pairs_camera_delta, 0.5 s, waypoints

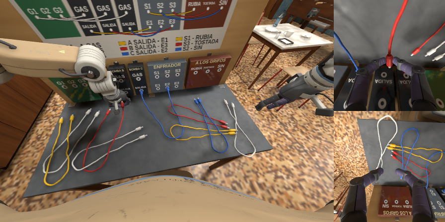R 366 -14 412, -3 41 91, -99 14 -10, 27, tips 0 -22 146, 0 22 146. L -240 -32 597, -11 27 96, -95 26 -19, 11, tips 0 14 146, 0 -13 146. Base. Head 0 54. Camera 567, 0 -58 -81

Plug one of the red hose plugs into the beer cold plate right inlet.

R: position x=-2 y=-1 z=+0 rotation rx=+0.0 ry=+0.1 rz=-0.1 grip=+1 thumb thumb_x=+0 thumb_y=+0 thumb_z=+0 index index_x=+0 index_y=+0 index_z=+0 | L: position x=-1 y=+0 z=+1 rotation rx=+0.0 ry=+0.0 rz=-0.1 grip=-11 thumb thumb_x=+0 thumb_y=-13 thumb_z=-5 index index_x=+0 index_y=+20 index_z=-9 | base forward=+8 left=-27 turn_left=-5.7 | head pan=-0.1 tilt=-0.1
